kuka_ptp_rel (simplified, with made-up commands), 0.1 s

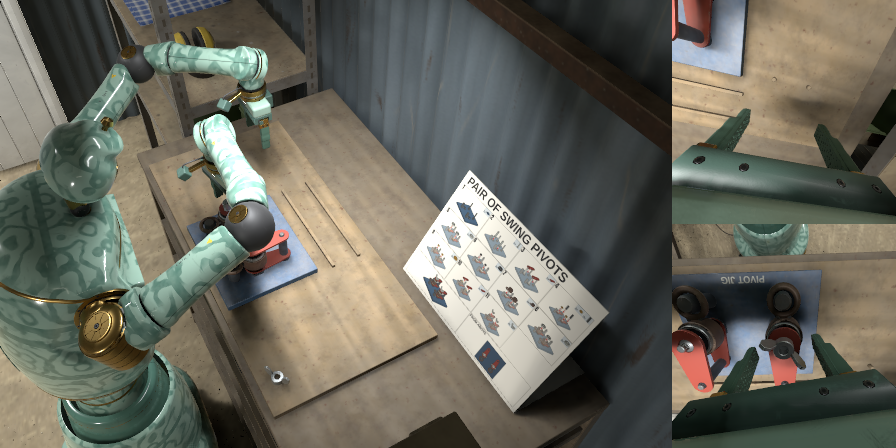R joints 126 -2 -95 90 -99 103 -136, 416 85 132, 0 0 -100, -24 97 0, 74. L joints 127 42 -103 86 146 -117 83, 563 261 157, 0 0 -100, -4 100 0, 90. Torso joints 229. Base. Camera 207 -960 1233, 28 59 -75, 90 -44 -1

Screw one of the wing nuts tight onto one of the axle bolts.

R: PTP_REL {A1 0.08, A2 0.07, A3 -0.04, A4 0.08, A5 0.12, A6 -0.11, A7 -1.90}
